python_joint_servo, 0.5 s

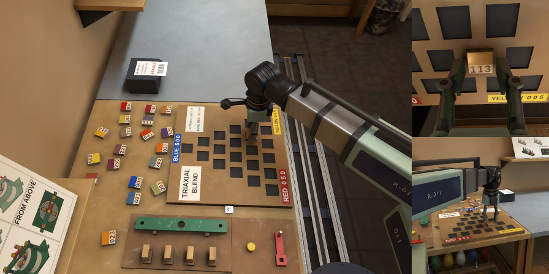R joints 46 88 68 68 0 -88 -45, 466 -426 43, 0 0 -100, 0 -100 0, 42. Torso joints 648. Base. Camera 595 210 842, 2 -60 -80, -100 -4 0
arm.servo_j([0.797, 1.542, 0.068, 0.068, -0.002, -1.544, -0.794])
arm.gripper.move(0.042)
torso.move(0.648)
base.move(0.000, 0.000, 0.000)

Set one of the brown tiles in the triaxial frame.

arm.servo_j([0.737, 1.580, 0.106, 0.106, -0.002, -1.581, -0.725])
